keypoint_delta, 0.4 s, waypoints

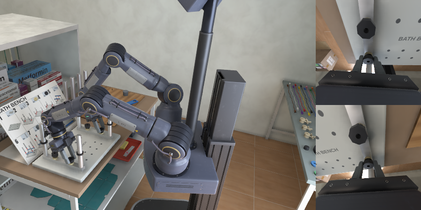R -255 831 1207, 36 92 -17, 43 0 90, 30. L -348 832 943, 36 92 -18, 44 0 90, 30. Base. Camera 1618, 4 47 88, 100 -8 0

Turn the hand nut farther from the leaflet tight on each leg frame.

R537501529407500484451500407 L538500528449499409405499486 B500500500
